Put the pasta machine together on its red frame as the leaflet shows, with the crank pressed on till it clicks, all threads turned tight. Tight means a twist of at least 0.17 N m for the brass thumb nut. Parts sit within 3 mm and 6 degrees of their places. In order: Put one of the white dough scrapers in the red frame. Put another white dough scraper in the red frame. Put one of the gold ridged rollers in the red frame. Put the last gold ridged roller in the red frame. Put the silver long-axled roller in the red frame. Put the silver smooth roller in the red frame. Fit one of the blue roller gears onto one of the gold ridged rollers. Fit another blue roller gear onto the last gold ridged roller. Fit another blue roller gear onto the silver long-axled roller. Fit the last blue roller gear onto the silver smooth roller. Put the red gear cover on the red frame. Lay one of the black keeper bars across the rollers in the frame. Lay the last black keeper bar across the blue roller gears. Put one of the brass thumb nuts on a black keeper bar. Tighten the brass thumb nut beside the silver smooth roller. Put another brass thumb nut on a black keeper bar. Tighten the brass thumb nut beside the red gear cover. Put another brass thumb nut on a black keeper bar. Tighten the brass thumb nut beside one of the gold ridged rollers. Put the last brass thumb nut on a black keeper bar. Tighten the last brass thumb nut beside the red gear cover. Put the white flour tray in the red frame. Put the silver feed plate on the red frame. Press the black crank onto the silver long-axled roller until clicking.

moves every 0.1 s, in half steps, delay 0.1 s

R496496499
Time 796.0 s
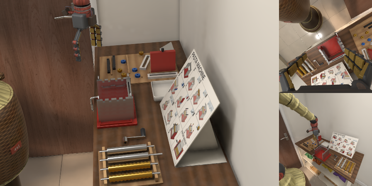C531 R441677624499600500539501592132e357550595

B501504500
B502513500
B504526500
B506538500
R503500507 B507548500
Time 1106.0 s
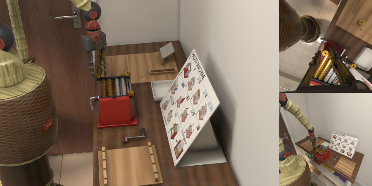C531 R445713651499600498576502565032e383560633

R498498498500382500500
R498498498500384500500
R498496500500384502500
R496498499500384502500
R498498500500384500500
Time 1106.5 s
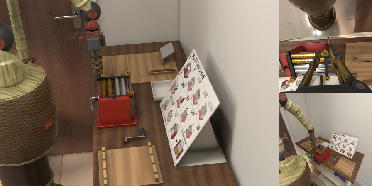C531 R445712651499600499481501598032e383560633

R496498499500384500500
R498496498500382502500
R498496498500382502500
R498496500502384500500
R496496499502384500500
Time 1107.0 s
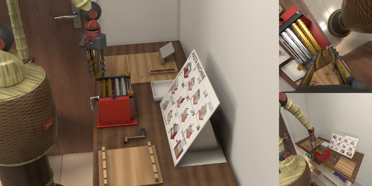C531 R445712650499600498406500533032e384560634

R496496499500384500500
R496498499500382500500
R498498500500382500500
R498498500500384502500
R498496500500384502500
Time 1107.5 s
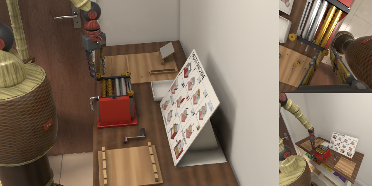C531 R445712651499600499418499443032e383559633

R496496499500384500500
R497496497500390500500
R497496497500430500500
R498498500500472500500
R498498500
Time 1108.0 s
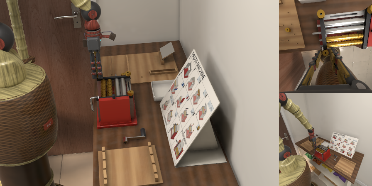C531 R445712650499600498506498400032e383559634

hold
R496496499502502500483
R496496499
R498496500500500500500
hold
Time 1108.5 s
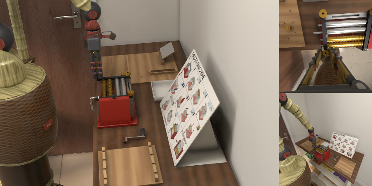C531 R445712651499600499508499400032e384559633

hold
hold
hold
hold
R498498500500508500500
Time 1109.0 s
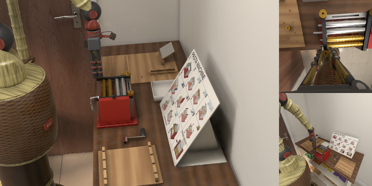C531 R445712651499600499508499400022e384559634

R498498500500546498490
R498498500500588498500
R498498500500612498500
R498498500500618498500
R498498500500618498500
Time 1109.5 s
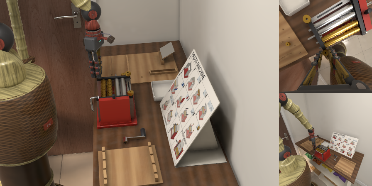C531 R445712651499600499457498410022e384559634

R496498499500616498500
R496496499500616498500
R496496499500616498500
R496496499500616498500
R496496499500618498500
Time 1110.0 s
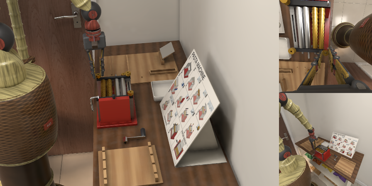C531 R445712651499600499402499481022e383559634

R496496499500618498500
R496496499500616498500
R496496499500616498500
R496496499500618500500
R496496499500618500500
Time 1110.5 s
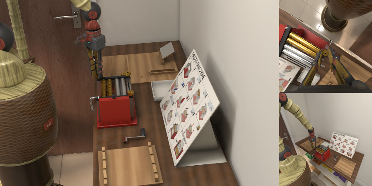C531 R445713650499600499442501582022e383559633

R496496501500616498500
R496496501500616498500
R496496501500616498500
R496496501500618500500
R498496502500618498500
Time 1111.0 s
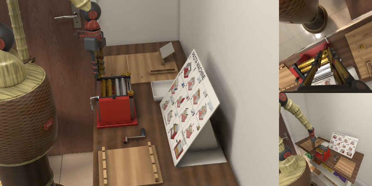C531 R445713650499600499542502591022e383559633

R498496502500616498500
R498496502500616498500
R498496502500616498500
R498496502500618498500
R498496502500618498500
